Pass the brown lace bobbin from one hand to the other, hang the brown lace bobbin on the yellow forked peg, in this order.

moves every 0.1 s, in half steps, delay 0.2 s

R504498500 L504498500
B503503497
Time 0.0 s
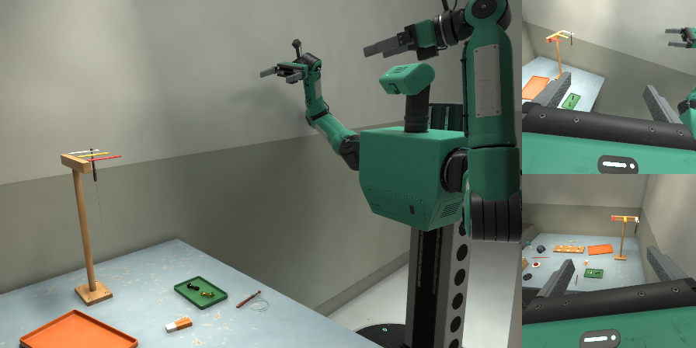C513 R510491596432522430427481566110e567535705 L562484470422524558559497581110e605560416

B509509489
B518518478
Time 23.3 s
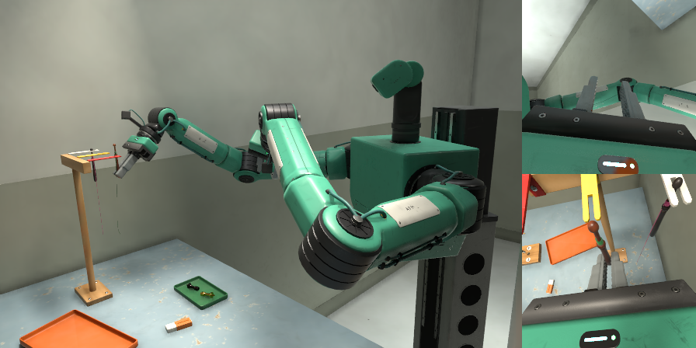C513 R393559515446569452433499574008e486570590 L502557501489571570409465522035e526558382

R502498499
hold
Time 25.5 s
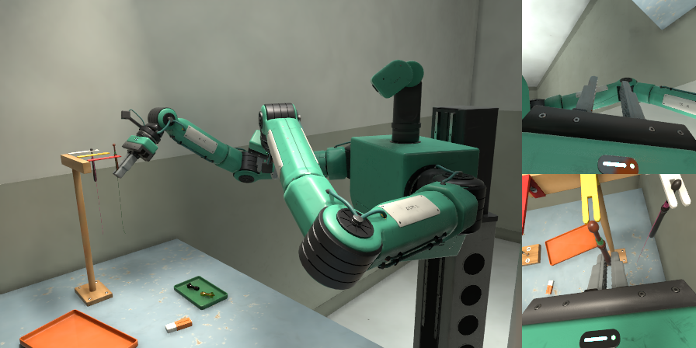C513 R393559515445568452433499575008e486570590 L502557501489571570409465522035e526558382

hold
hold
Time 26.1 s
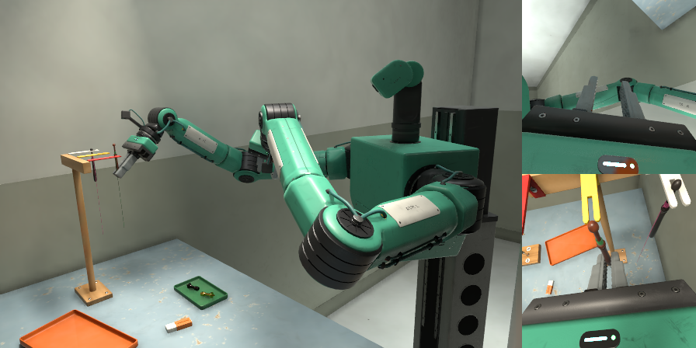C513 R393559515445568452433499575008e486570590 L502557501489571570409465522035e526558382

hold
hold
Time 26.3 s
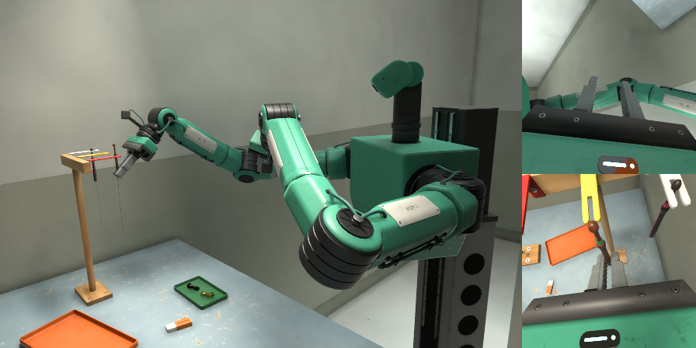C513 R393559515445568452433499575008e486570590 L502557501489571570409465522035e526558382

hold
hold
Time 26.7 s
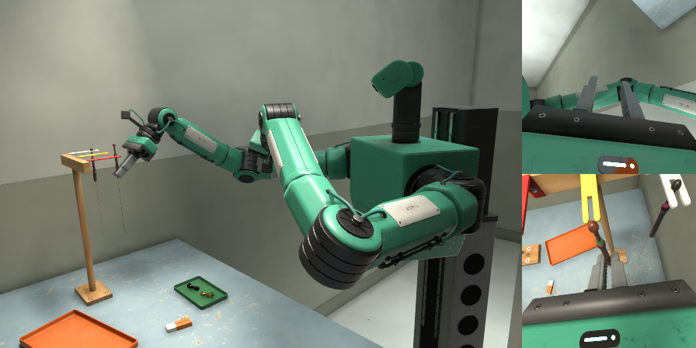C513 R393559515445568452433499575008e486570590 L502557501489571570409465522035e526558382

hold
hold
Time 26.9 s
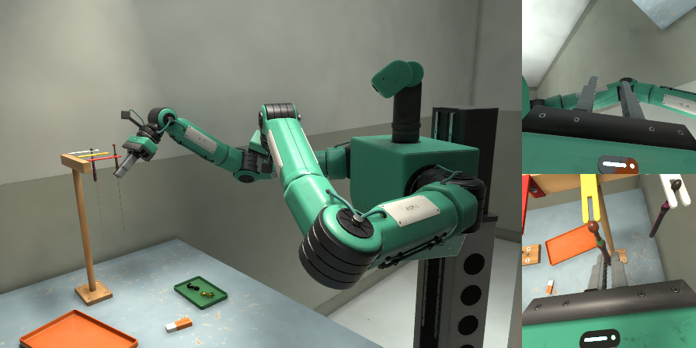C513 R393559515445568452433499575008e486570590 L502557501489571570409465522035e526558382

hold
R500504492498500501500
R495508483
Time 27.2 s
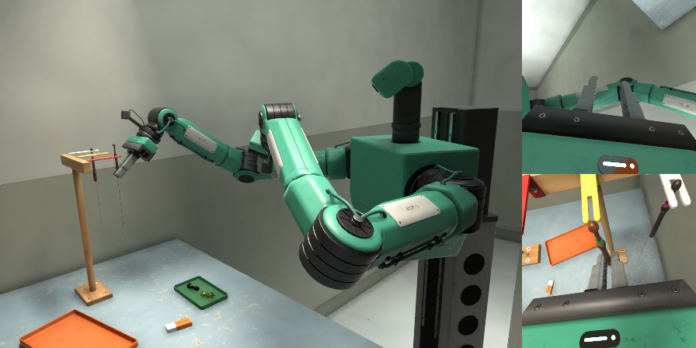C513 R393559515445568452433499575008e486570590 L502557501489571570409465522035e526558382

R490510478498502501500
R486504477
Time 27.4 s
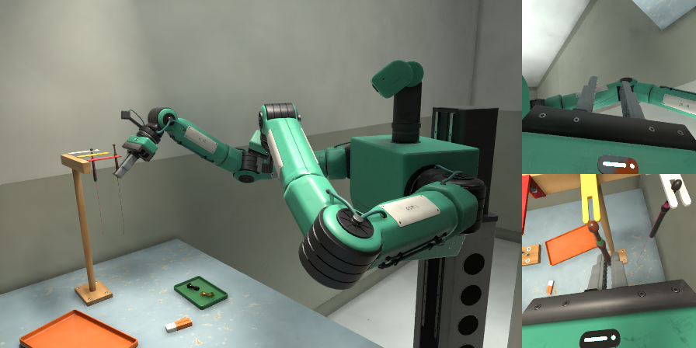C513 R393559515445568451433500575008e486570590 L502557501489571570409465522035e526558382

R484502479
R483498482
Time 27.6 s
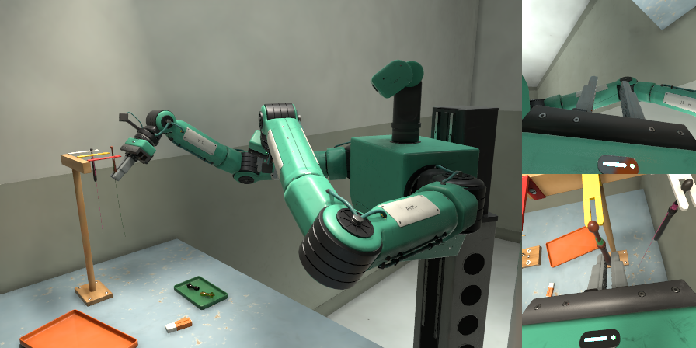C513 R391561513445568451434500575008e486570588 L502557501489571570409465522035e526558382

R483500484
R486500487
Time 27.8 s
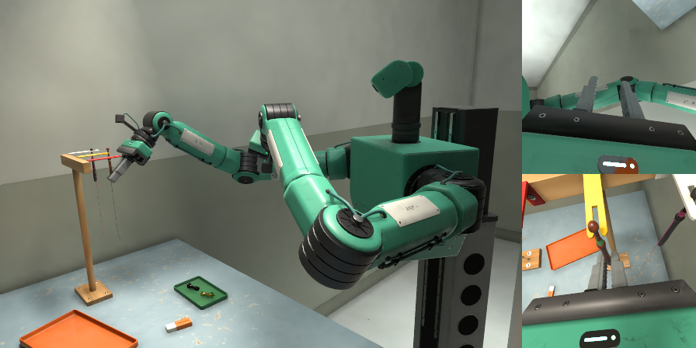C513 R389561510445568451434500575008e485570585 L502557501489571570409465522035e526558382

R492502492
R499504496
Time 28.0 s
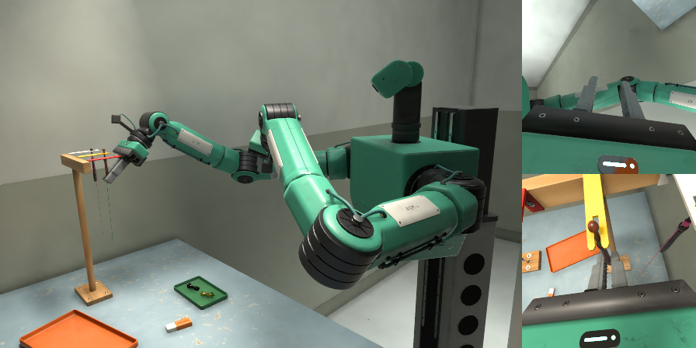C513 R387561509445568451434500575008e485568583 L502557501489571570409465522035e526558382

hold
hold
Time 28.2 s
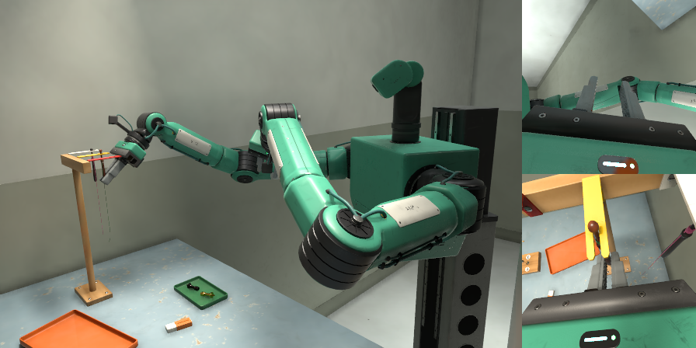C513 R386562507445568451434500575008e485568581 L502557501489571570409465522035e526558382

hold
R502498501
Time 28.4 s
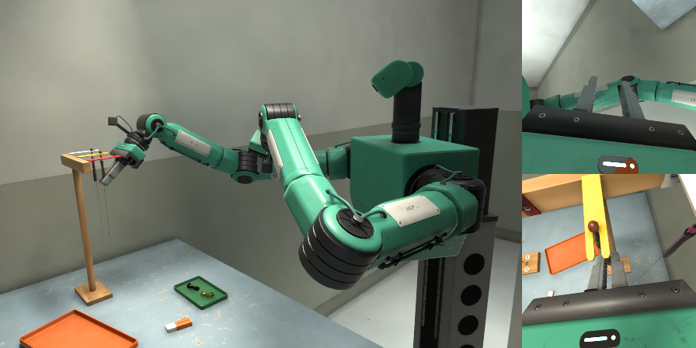C513 R386562507445568451434500575008e485568581 L502557501489571570409465522035e526558382

hold
R503498503
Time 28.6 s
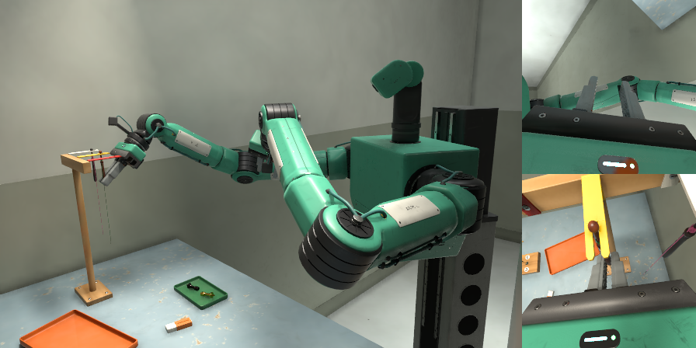C513 R386562507445568451434500575008e485568581 L502557501489571570409465522035e526558382

R505498503
hold
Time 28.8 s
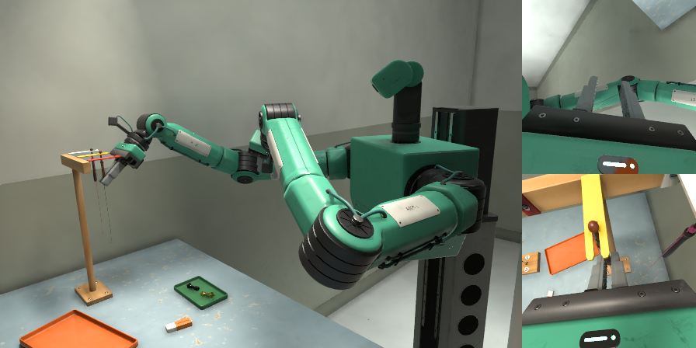C513 R386562507445568451434500575008e485568581 L502557501489571570409465522035e527558382

hold
hold
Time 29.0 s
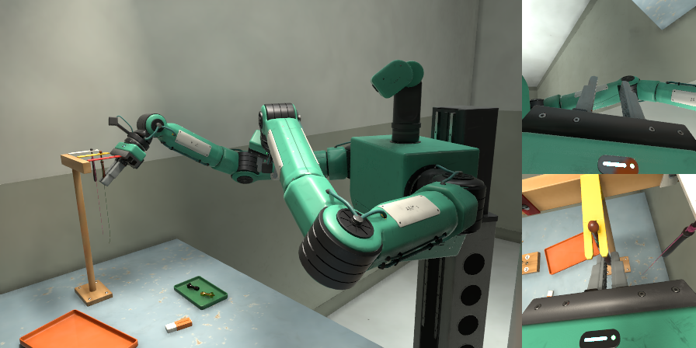C513 R386562508445568451434500575008e485569581 L502557501489571570409465522035e527558382

hold
hold
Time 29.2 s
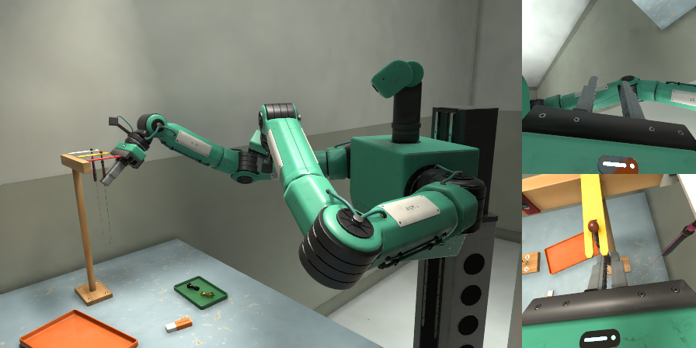C513 R386562508445568451434500575008e485569582 L502557501489571570409465522035e527558382

hold
hold
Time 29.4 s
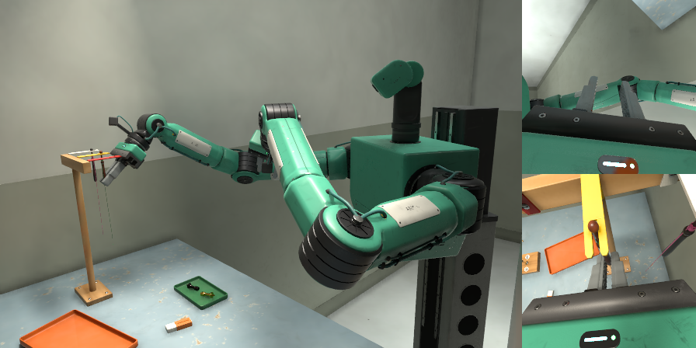C513 R386562508445568451434500575008e485569582 L502557501489571570409465522035e527558382

hold
hold
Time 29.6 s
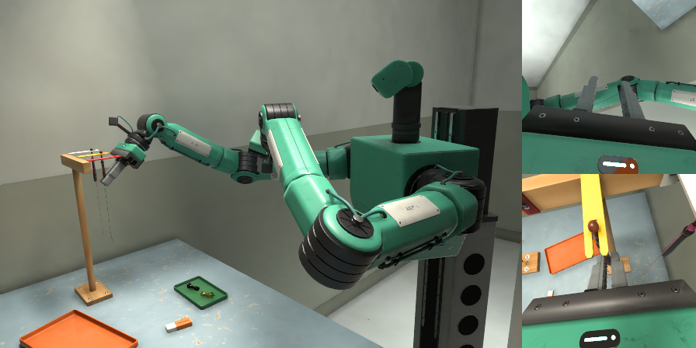C513 R386562508445568451434500575008e485569581 L502557501489571570409465522035e526558382

R502498501498500501532
hold
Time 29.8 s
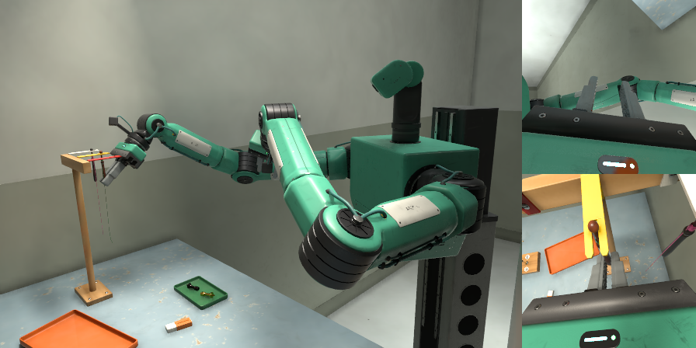C513 R386562508445568451434500575008e485569581 L502557501489571570409465522035e526558382

R502498501500500500500
hold
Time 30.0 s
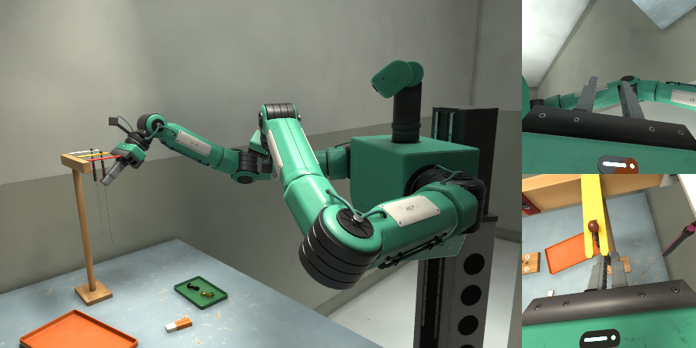C513 R386562508445567451434500575009e485569582 L502557501489571570409465522035e526558382

hold
R512500507
